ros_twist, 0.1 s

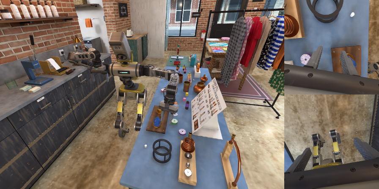R 314 -134 281, 0 0 -100, 0 -100 0, 110. L 572 418 143, 23 -10 -97, -39 -92 0, 46. Base. Camera 1262 422 751, -84 -19 -51, -19 98 -4

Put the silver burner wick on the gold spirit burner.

right_twist: {linear: {x: 0.000, y: 0.000, z: 0.000}, angular: {x: 0.00, y: 0.00, z: 0.00}}
right_gripper: {position: 0.110}
left_twist: {linear: {x: 0.000, y: 0.000, z: 0.000}, angular: {x: 0.00, y: 0.00, z: 0.00}}
left_gripper: {position: 0.046}
cmd_vel: {linear: {x: 0.294, y: 0.005}, angular: {z: 0.04}}
